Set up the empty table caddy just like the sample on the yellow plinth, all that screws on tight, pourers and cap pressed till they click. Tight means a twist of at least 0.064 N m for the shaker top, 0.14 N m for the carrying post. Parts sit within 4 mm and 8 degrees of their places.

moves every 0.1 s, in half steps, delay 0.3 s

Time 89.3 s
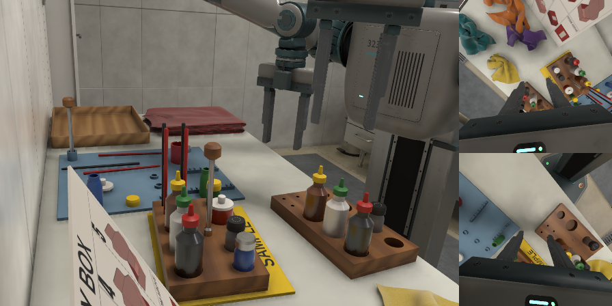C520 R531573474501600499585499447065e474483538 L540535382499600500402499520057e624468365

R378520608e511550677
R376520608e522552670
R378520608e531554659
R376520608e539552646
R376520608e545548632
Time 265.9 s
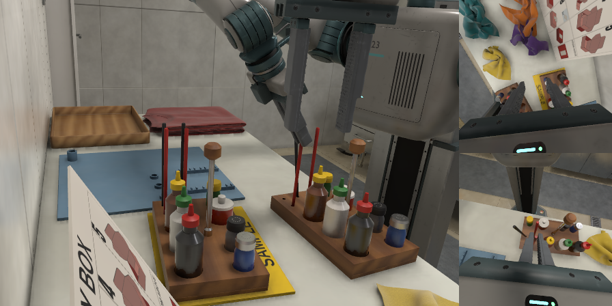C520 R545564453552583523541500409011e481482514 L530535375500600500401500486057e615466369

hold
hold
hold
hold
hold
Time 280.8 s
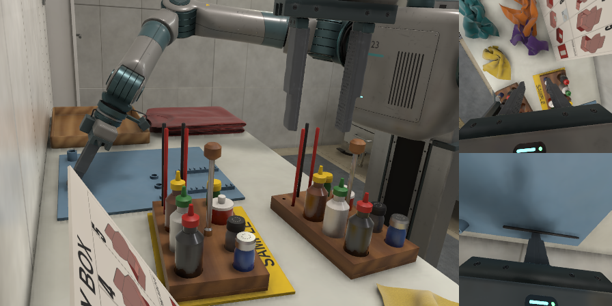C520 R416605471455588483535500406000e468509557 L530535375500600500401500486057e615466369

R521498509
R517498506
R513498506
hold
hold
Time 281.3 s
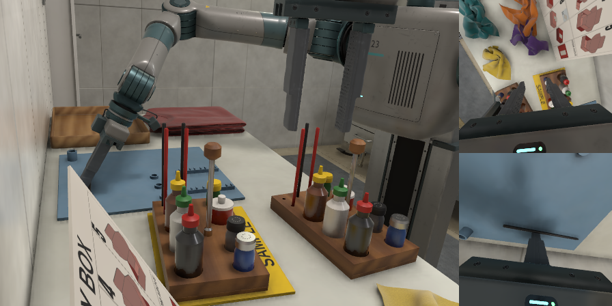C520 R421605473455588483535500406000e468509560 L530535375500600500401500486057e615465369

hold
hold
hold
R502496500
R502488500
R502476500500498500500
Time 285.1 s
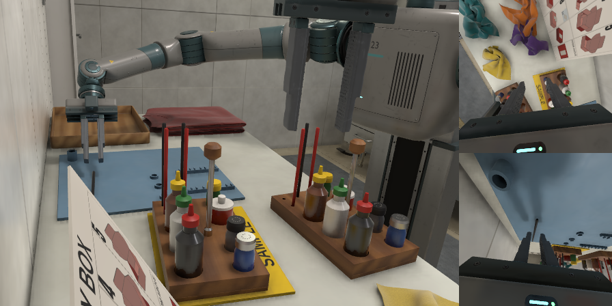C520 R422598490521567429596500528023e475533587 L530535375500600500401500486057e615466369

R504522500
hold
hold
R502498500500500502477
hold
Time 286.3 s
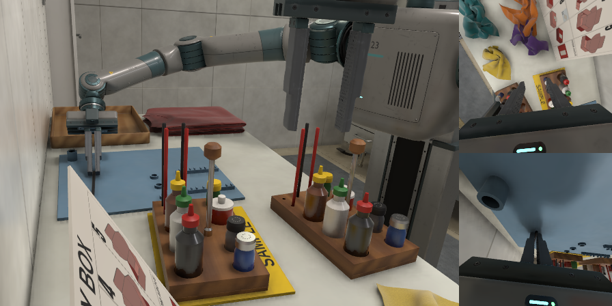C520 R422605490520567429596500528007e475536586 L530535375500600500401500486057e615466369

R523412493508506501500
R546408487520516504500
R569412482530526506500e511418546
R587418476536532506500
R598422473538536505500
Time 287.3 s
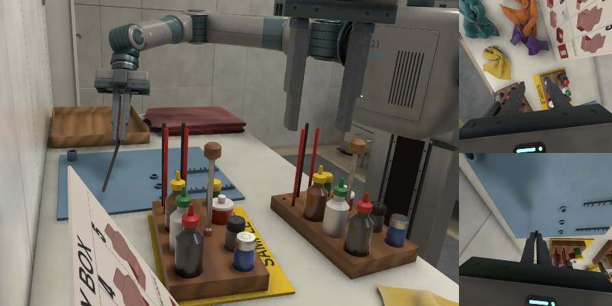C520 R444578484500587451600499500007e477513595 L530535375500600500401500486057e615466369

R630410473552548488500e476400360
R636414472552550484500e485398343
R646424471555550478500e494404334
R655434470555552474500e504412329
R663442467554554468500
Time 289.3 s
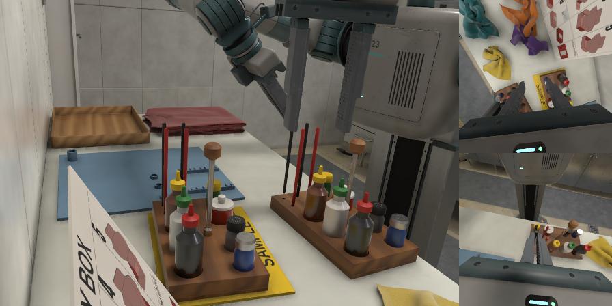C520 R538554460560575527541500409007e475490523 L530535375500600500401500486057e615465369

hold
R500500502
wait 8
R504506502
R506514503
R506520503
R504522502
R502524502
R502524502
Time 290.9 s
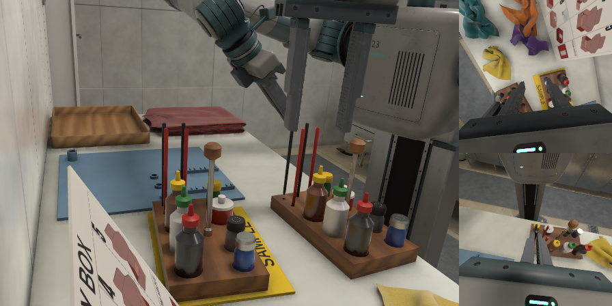C520 R538555460560575527541500409007e475491523 L530535375500600500401500486057e615465369

R502524502
R502524502
R502524502
R502522502
R502516500
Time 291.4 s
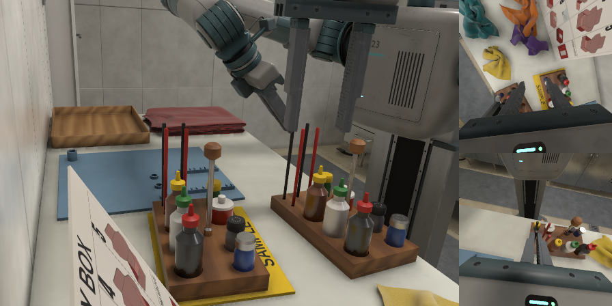C520 R538560460561575527541500409007e474494523 L530535375500600500401500486057e615465369

hold
R502508502
hold
hold
R502504502
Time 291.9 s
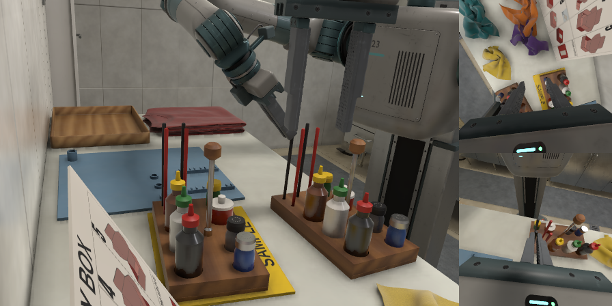C520 R538563460561574527541500409007e474495522 L530535375500600500401500486057e615465369

R502500502
hold
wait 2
R502500502500500502509
hold
hold
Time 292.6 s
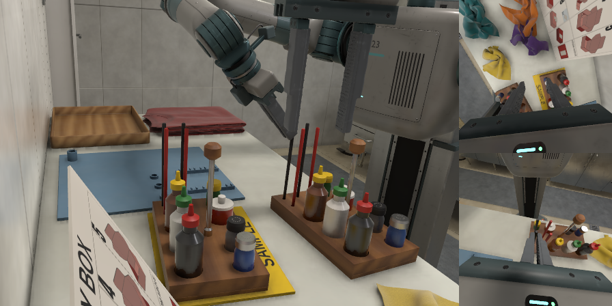C520 R538563460561575527541500409007e474495522 L530535375500600500401500486057e615466369

hold
hold
R502500502500500500514
R502500502500500500503
R502498502500500500497
hold
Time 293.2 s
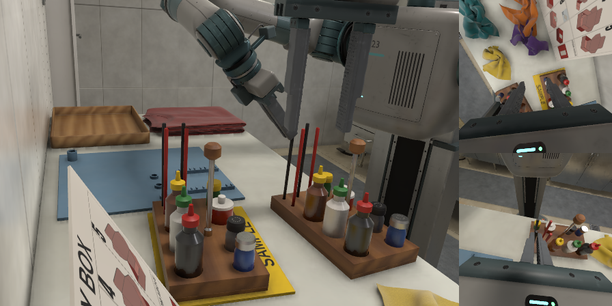C520 R538563460561575527541500409020e474495522 L530535375500600500401500486057e615466369

R502498502500500502497
hold
R502498502500500500497
hold
hold
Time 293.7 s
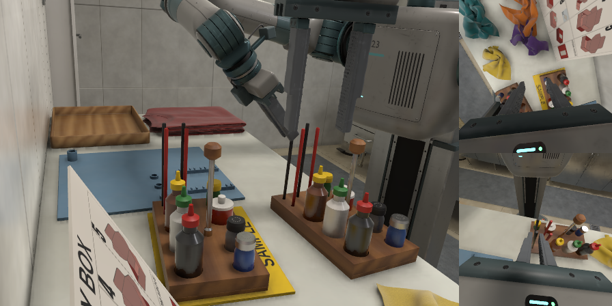C520 R539563461560575527541500409015e474495522 L530535375500600500401500486057e615465369

hold
hold
hold
R502500502498500500503
R502500502498500500513
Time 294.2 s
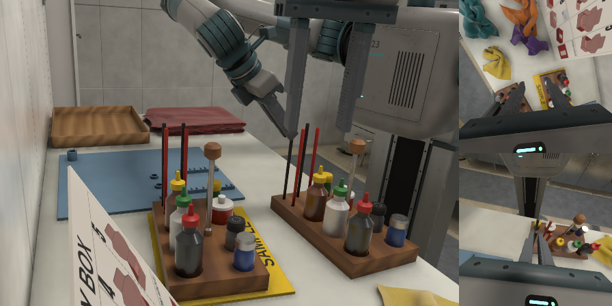C520 R539563461561575527541500409012e474495522 L530535375500600500401500486057e615465369

hold
hold
R500498500
hold
hold
R502490502
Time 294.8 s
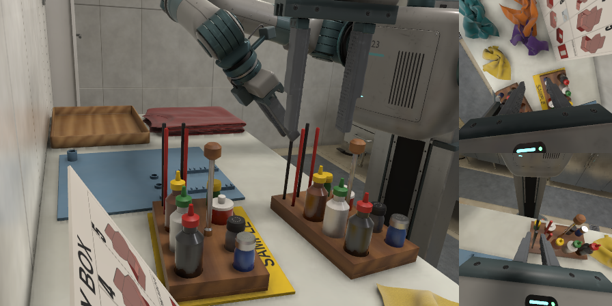C520 R539563461561575527541500409025e474495522 L530535375500600500401500486057e615465369

R502476502
R502450504
R500422504
R493414509
R482424516
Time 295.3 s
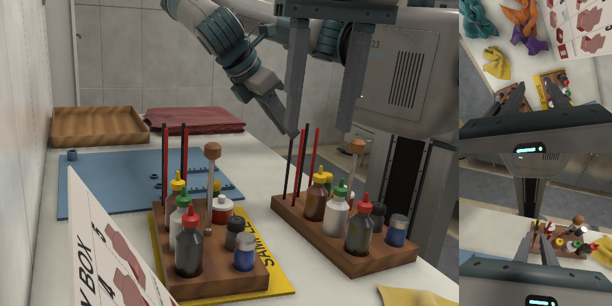C520 R538560460561575527541500409025e474494523 L530535375500600500401500486057e615465369

R462446532e500472534
R440470547e492490551
R431488554502500500526
R438498549
R458500535
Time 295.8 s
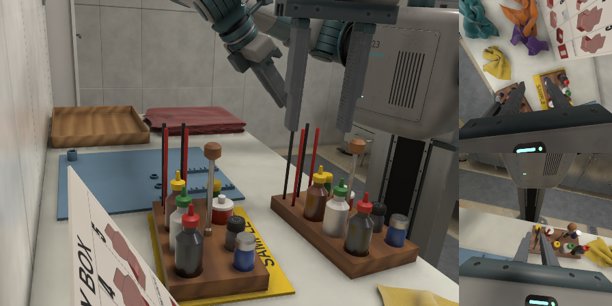C520 R533547464561575527541499409025e474487529 L530535375500600500401500486057e615466369

R478500519
hold
hold
hold
hold
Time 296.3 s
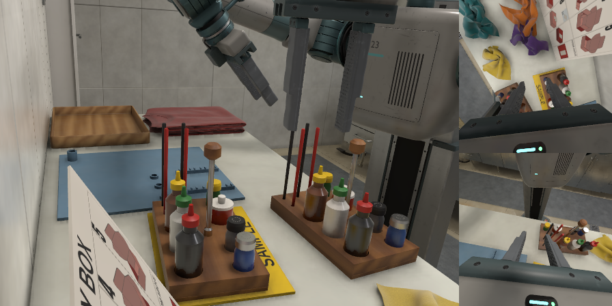C520 R524547471561575527541500409051e473488537 L530535375500600500401500486057e615466369

hold
hold
hold
hold
hold
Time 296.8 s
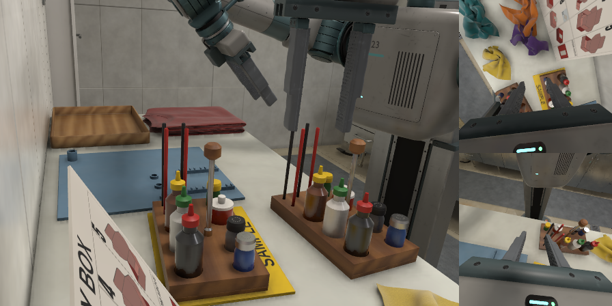C520 R524547471560575527541500409051e473488537 L530535375500600500401500486057e615466369

hold
hold
hold
hold
hold
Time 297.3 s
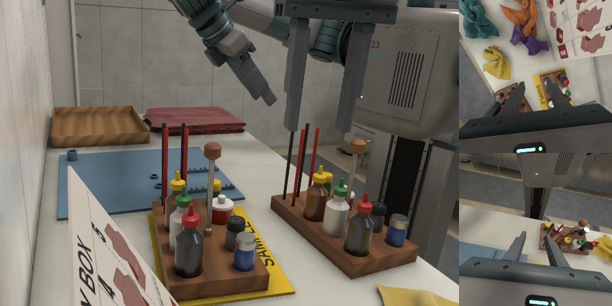C520 R524547471560575527541500409051e473488537 L530535375500600500401500486057e615466369

done
